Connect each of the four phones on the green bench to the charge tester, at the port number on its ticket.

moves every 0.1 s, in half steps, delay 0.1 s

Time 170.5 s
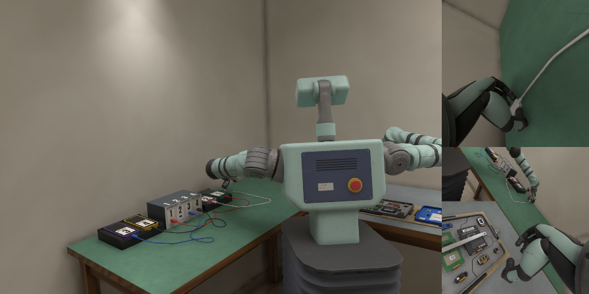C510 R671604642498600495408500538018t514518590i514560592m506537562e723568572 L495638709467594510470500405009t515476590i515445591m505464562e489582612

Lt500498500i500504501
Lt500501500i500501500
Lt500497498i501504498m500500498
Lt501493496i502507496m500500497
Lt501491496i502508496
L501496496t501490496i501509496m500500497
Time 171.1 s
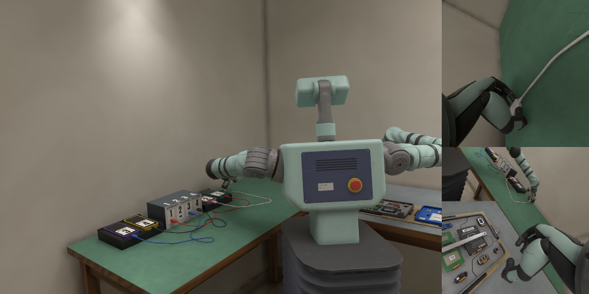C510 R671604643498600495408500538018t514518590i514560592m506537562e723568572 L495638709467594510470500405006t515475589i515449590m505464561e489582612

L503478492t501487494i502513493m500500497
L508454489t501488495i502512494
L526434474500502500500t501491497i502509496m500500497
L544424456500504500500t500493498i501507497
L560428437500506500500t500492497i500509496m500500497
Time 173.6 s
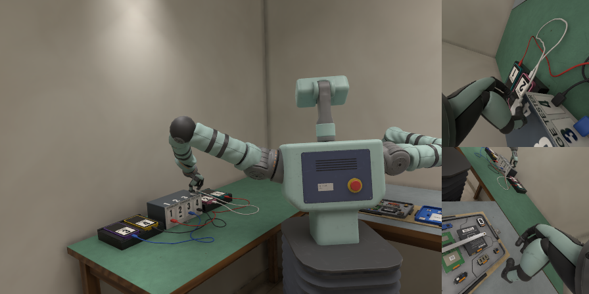C510 R671604642498600495408501538018t514518590i514560592m506537562e723568572 L464610620472594521440500420006t515474591i515449592m505462553e467528534

L522526388
L515538407497506498500
L506548433e511516468
L495548466e492512501
L486540492e479516515
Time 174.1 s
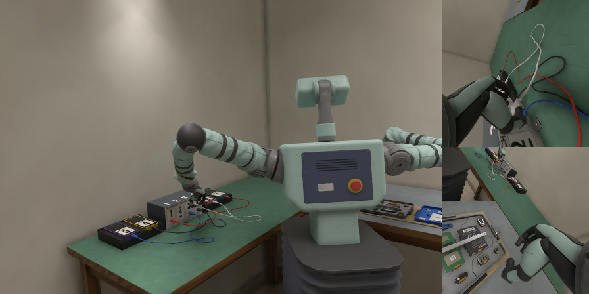C510 R671604642498600495408500538018t514518590i514560592m506537562e723568572 L467619594474594522436500423005t515474590i516449592m505462553e475532512

L486526502t502485493i502515491
L490514503t502484492i502516490
Lt502488495i502512493
Lt501492497i501508495
hold
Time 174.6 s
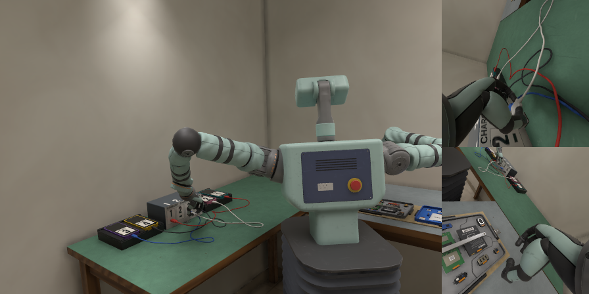C510 R671604642498600495408501538018t514518590i514560592m506537562e723568572 L464626593474594522435500424005t515474591i517449592m505462553e471536515

Li498508495
hold
hold
hold
hold
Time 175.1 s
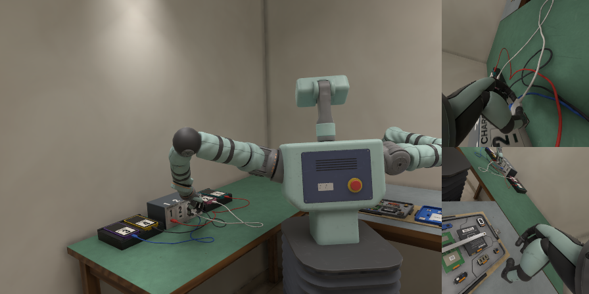C510 R671604642498600495408501538018t514518590i514560592m506537562e723568572 L464626593474594521435499424006t515474591i516449592m505462553e471536515

hold
L485506497
L472514495500500497500
L466514495499500494500
L466512500498500496500
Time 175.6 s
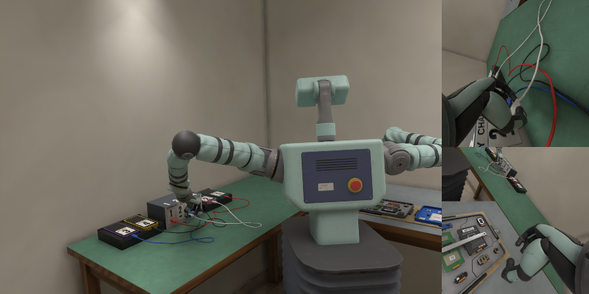C510 R671604642498600495408501538018t514518590i514560592m506537562e723568572 L460629593475595521435500424006t515474591i516449592m505462553e470538515

L473508503
L482502504
L492498504
hold
hold
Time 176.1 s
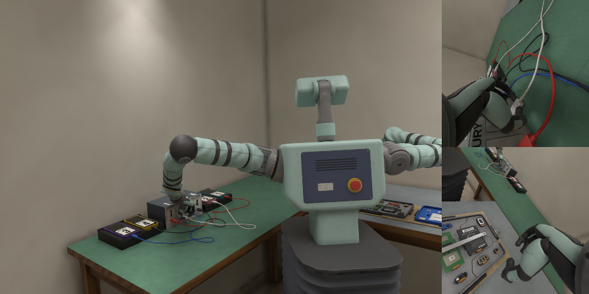C510 R671604642498600495408501538018t514518590i514560592m506537562e723568572 L455630594477595520435500424006t515474591i516449592m505462553e468541517

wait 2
L498498499
L497498500500500497500
L496496502
L496496502500500500500
L496498502
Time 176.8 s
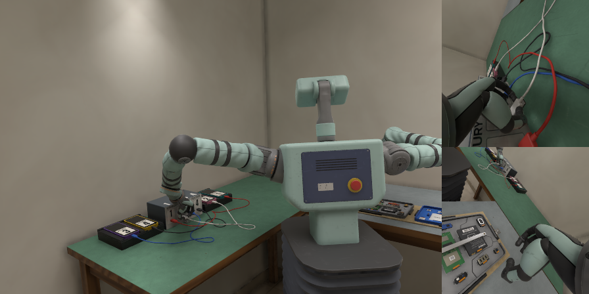C510 R671604642498600495408501538018t514518590i514560592m506537562e723568572 L454630595478595520435501424006t515474591i516449592m505462553e467542518

Le498508499
L497498500
Li500509495
Lt501490495i501511494
Lt501488494i502512493
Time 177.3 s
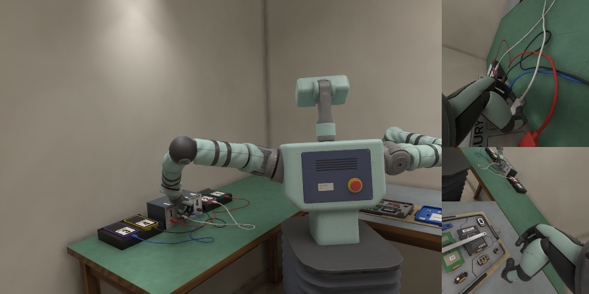C510 R671604642498600495408501538018t514518590i514560592m506537562e723568572 L454630595477595520435501424006t516474591i515449591m505462553e467543517

Lt501486493i503513492
Lt500491496i501509495
Lt500492497
Lt500490496i502510495
Lt500491496i502509495
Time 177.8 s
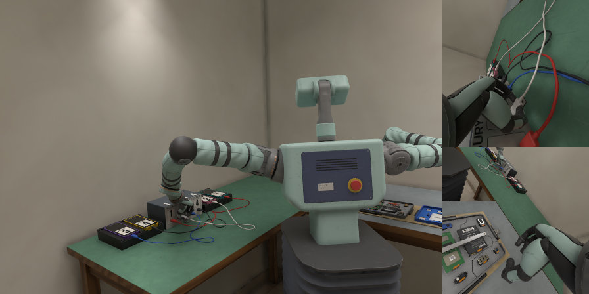C510 R671604642498600495408501538018t514518590i514560592m506537562e723568572 L454630595477595520435501424006t516475591i515449591m505462553e467543517

L501498498t500489495i502511494
L504498498
L501498498500502500500
L497498500499504502500
L495496504499504502500
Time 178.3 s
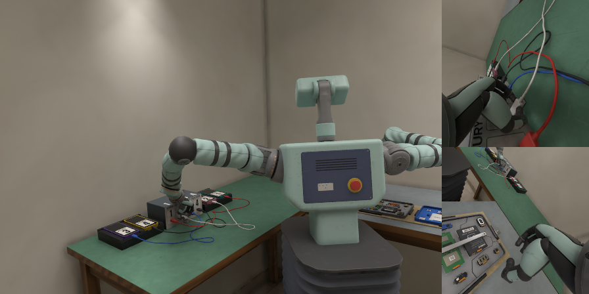C510 R671604642498600495408501538018t514518590i514560592m506537562e723568572 L454631595477595520434500424006t516474591i515449592m505462553e467543517

L494496505499506502500t500487494i503513493
L494498505498506503500t500484492i503515491
L491500506496508502500t500482490i504516489
L490500507496508502500t500480488i504518487
L490498507498506503500t500478487i505520486
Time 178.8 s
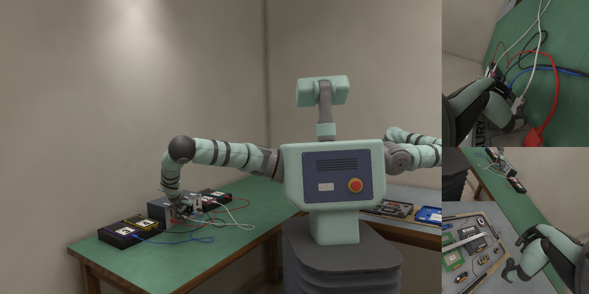C510 R671604642498600495408500538018t514518590i514560592m506537562e723568572 L453631596477595519430497429006t518475591i515450591m505462553e466542520

L494498505499504502500t500477486i505520485
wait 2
Lt499485492i503513492
L497498500t500497499i501503499
Lt500501500i500499500
L500498500t500502500i500498500
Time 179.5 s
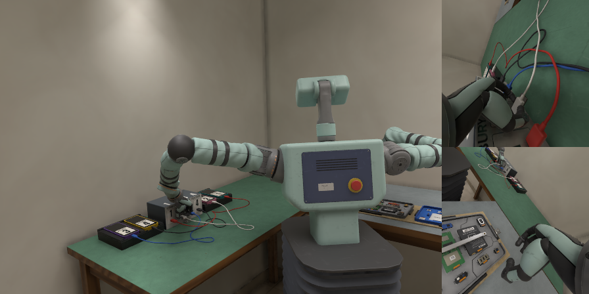C510 R671604642498600495408500538018t514518590i514560592m506537562e723568572 L452631597476595519428496430006t519475591i515450591m505462553e465542521

Lt499503500i499498500
L502498497t499503500i499497500
Lt499504500i499496500
Lt499502500i500496500m500500502
Lt498500500i500497500m500500505
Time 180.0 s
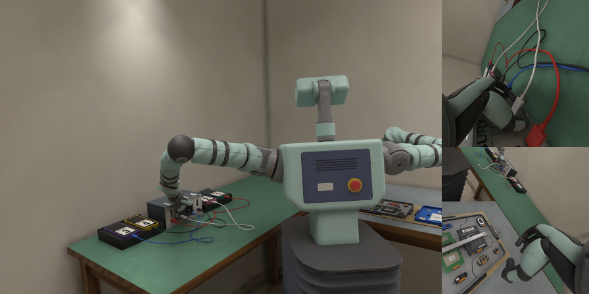C510 R671604642498600495408501538018t514518590i514560592m506537562e723568572 L452631597476595519428496430013t518480591i515445591m505462553e465542521

Lt497499499m500502506
L502498497m500501506
L515500486503496500500m500500505
L528502475507490500500t499497500i500503500
L518500481509488501500t499495500i500505500
